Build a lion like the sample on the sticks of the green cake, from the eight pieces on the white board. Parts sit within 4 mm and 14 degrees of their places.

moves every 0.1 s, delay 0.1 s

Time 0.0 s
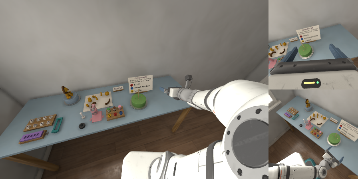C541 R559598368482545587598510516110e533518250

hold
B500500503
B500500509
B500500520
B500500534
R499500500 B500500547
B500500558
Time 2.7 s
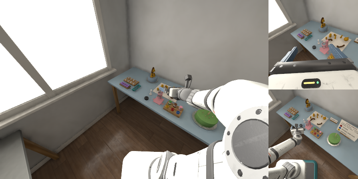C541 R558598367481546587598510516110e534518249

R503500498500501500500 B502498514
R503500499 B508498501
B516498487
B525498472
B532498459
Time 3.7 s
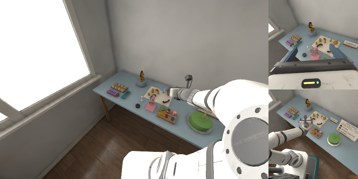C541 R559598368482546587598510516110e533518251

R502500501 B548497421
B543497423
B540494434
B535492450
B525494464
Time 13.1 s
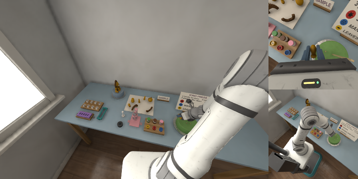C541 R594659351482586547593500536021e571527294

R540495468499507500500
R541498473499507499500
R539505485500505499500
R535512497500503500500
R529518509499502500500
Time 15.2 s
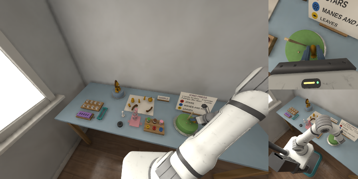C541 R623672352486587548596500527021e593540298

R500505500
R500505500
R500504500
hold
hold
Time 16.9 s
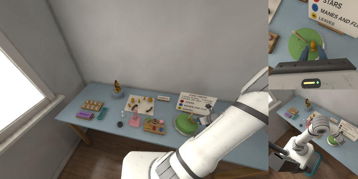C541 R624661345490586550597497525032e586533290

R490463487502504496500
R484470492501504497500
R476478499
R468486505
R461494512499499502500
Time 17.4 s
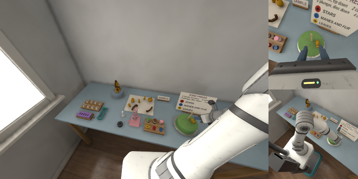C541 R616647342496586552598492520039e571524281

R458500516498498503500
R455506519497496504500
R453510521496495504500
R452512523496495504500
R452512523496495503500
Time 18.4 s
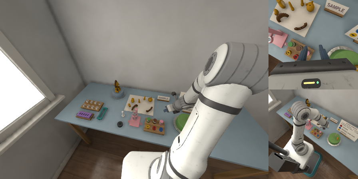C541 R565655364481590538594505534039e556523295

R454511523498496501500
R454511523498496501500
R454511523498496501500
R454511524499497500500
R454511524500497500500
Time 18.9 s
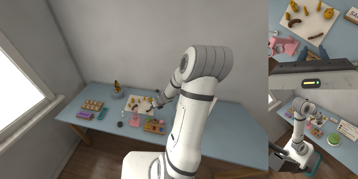C541 R537663377478592532591508541039e545529310

R454511524
R454511524501499501500
R454510524
R454510524502499501500
R454510525
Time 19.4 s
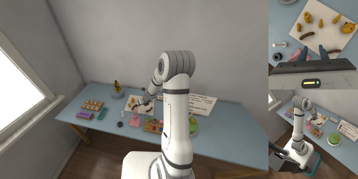C541 R511669390476591533590508544039e531536321

R455510525503499501500
R459509522503497501500
R465507518502497501500
R476504513502497501500
R485502508
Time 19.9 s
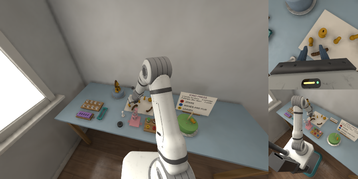C541 R491674400474590535587507548039e521544329

R494500504
hold
hold
hold
hold
R498504501500499500495
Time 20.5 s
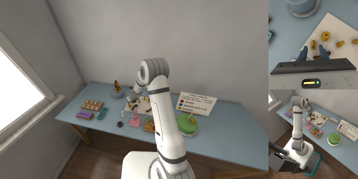C541 R489674401473590535587507548039e520545329

R497510503
R495518505
R493524507
R493525507
R495522506
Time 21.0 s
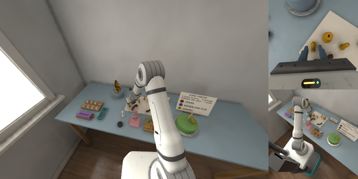C541 R487683404473590535587507549034e517553336

R497516504
R498510502
R499504502
hold
hold
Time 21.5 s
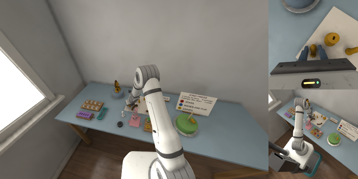C541 R485689405473590535587507549034e515557339

R500500500500500500486
hold
hold
R500499499
hold
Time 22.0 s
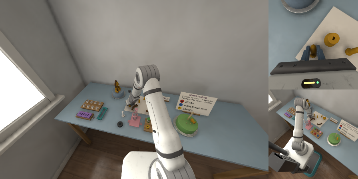C541 R485689405473590535587507549022e515557339

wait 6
R500500500
hold
hold
R500494500
R500488500
R502477499501501500500
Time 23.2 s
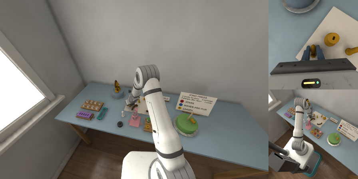C541 R485688405473590535587507549020e516555337

R505468497502501501500
R513465493503502501500
R522467489502503501500
R531476485500505501500
R537487481499506501500
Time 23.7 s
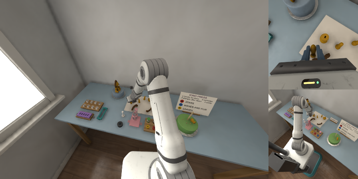C541 R493671402473588539589507546020e523542327

R542495479498507501500
R545499477497508500500
R547500476497509500500
R546500476498510500500
R546500476498510500500
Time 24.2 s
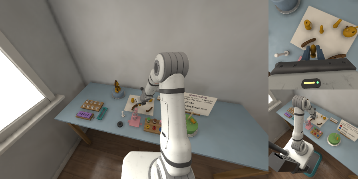C541 R514669391477589539594509533020e533536321

R547500476498511500500
R547501476498512500500
R547501477499512500500
R547500477499512500500
R547499477499512500500
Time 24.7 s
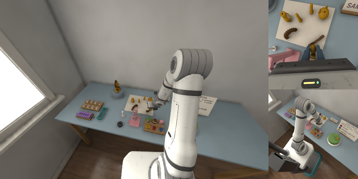C541 R543669377486590541599511510020e547531314

R547500477500513499500
R547500477500514499500
R547499477500514498500
R547499477500514498500
R548500477500514498500
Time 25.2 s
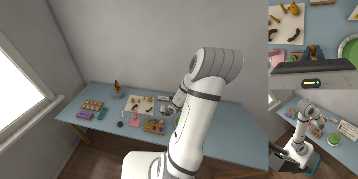C541 R569669365497590543598510486020e558529307

R548500477501514498500
R548499477501515497500
R547498478500514497500
R542499480500512498500
R536499483500510499500
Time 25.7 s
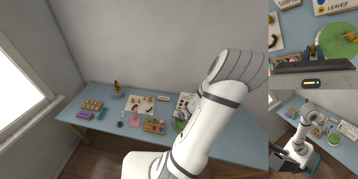C541 R594669352512590543592507461020e569529301

R525499489500506499500
R515499494
R506499497
R502499499
hold
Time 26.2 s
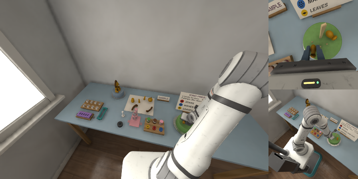C541 R604669348516589542589506454020e572529298

hold
R501500504
R503500509
R504501513
R505502515
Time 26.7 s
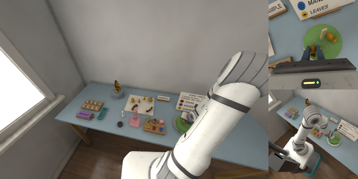C541 R605669350516589542589506454020e572530299

R504503512
R502504508
R501505503
R501506501
R501506500
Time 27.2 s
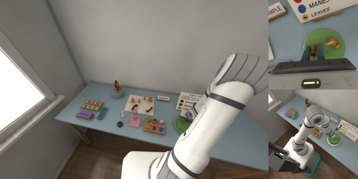C541 R606671355516589542589506454020e574532303

R500505500
R500504500
R500503500
R500502500
hold
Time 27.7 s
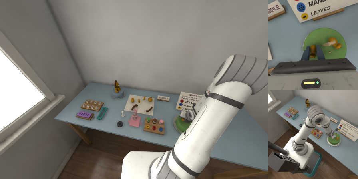C541 R606673355516589542589506454022e576534305

R500501500500500500496
R500500500500500500509
R500500500
hold
hold
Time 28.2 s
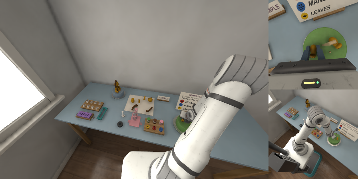C541 R606674355516589542589506454022e576534305

hold
R500500500500500500510
R500500500500500500509
hold
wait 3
R499495498
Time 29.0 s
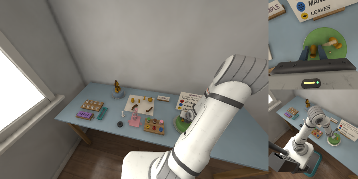C541 R606674355516589542589506454031e576534305

R498489495
R494480491
R490476491500499501523
R481481499500497500500
R471490509500494500500
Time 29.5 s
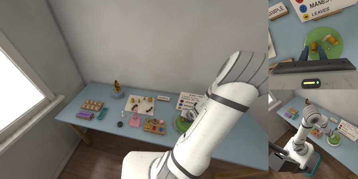C541 R604666352515589543589507455031e570529298

R462498519499491501500
R456504524497490501500
R453506526497490501500
R453506527497491501500
R454505526497492500500
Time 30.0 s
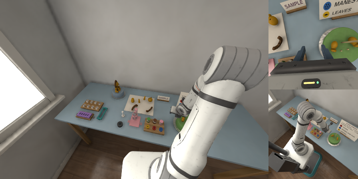C541 R580665363507591541595506470054e558528304

R454505526498492500500
R454505526498492500500
R454505526499493499500
R454505527499493499500
R454505527500494499500
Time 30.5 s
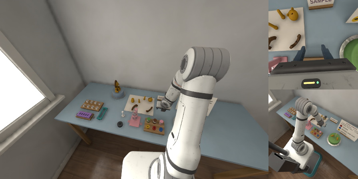C541 R557667376504592538598503482054e548530312

R455505527501494499500
R455505527501495499500
R455504527502496498500
R455504528503497498500
R455504528504497499500
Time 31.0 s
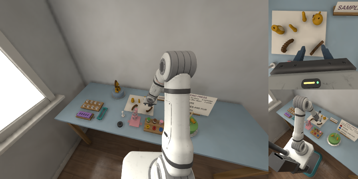C541 R530670392503592539600500493054e531537322

R455504528504498499500
R454503528505498500500
R455503527505498500500
R460503525505498500500
R466502522504497501500
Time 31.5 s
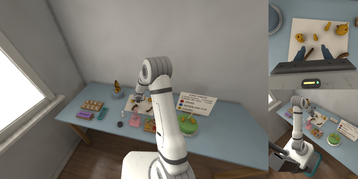C541 R505673407503588547600499496054e518545329

R476501515503497501500
R485500509
R493499504
hold
hold
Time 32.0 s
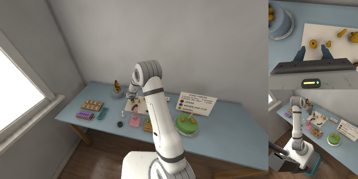C541 R495674413501587550600500499054e514548331

hold
R501504502500500500495
R501510504
R501517507
R500523509
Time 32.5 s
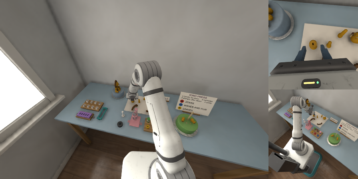C541 R495676414500587550600500499049e514552334

R500524509
R500521507
R501515504
R500509503
R500504502
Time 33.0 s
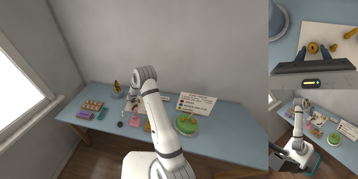C541 R496687418500587550600500499049e512559340

hold
hold
R500500500501500501483
hold
R500500499500500500500
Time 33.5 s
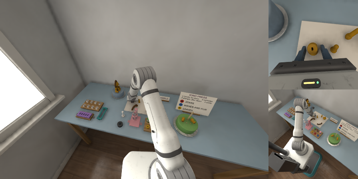C541 R496688418500586551600501499049e512560340

R500499499
hold
hold
hold
hold
